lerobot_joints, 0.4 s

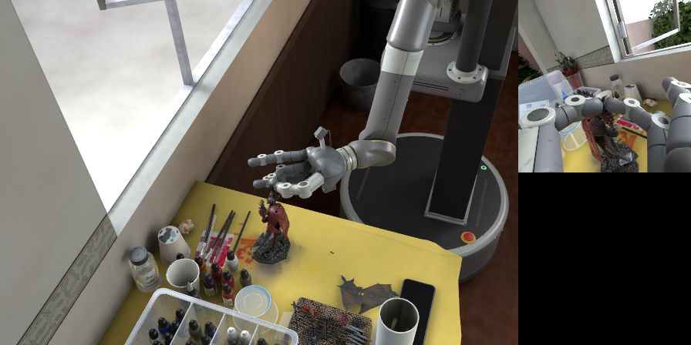R joints -93 47 -7 116 69 -90 132, 279 667 187, 68 73 4, 68 -62 -38, 2, tips 0 -15 156, 30 95 176, 0 10 161, -30 95 176. Torso joints 666. Camera -105 1470 1253, 30 -59 -75, -92 -37 -8
{"j1.pos": -92.7, "j2.pos": 47.1, "j3.pos": -7.3, "j4.pos": 115.5, "j5.pos": 69.3, "j6.pos": -90.4, "j7.pos": 131.5, "grip.pos": 1, "thumb_x.pos": 0.0, "thumb_y.pos": -14.8, "thumb_z.pos": 155.8, "index_x.pos": 30.3, "index_y.pos": 94.7, "index_z.pos": 176.1, "middle_x.pos": 0.0, "middle_y.pos": 10.5, "middle_z.pos": 161.4, "ring_x.pos": -30.3, "ring_y.pos": 94.6, "ring_z.pos": 176.2, "t1.pos": 665.7}

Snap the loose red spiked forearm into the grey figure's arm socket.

{"j1.pos": -92.6, "j2.pos": 47.0, "j3.pos": -7.2, "j4.pos": 115.3, "j5.pos": 68.7, "j6.pos": -88.6, "j7.pos": 128.9, "grip.pos": 0, "thumb_x.pos": 0.0, "thumb_y.pos": -12.9, "thumb_z.pos": 156.7, "index_x.pos": 30.3, "index_y.pos": 94.8, "index_z.pos": 176.0, "middle_x.pos": 0.0, "middle_y.pos": -5.4, "middle_z.pos": 147.6, "ring_x.pos": -30.3, "ring_y.pos": 93.8, "ring_z.pos": 176.1, "t1.pos": 665.7}
